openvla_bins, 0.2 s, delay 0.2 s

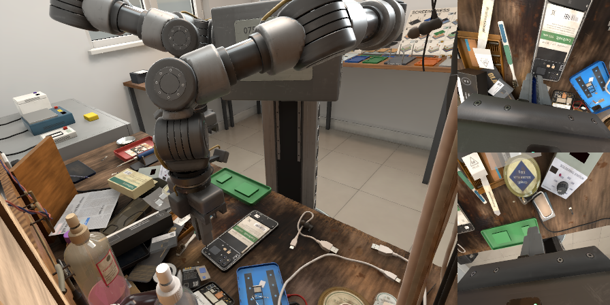R -70 5 722, 11 88 47, -68 -28 68, 0. L -48 159 527, 12 88 46, 66 28 -70, 8. Base. Camera 425, -11 -88 -47

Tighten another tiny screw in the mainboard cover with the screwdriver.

128 128 128 128 128 128 0 128 128 128 128 128 128 0 128 128 128
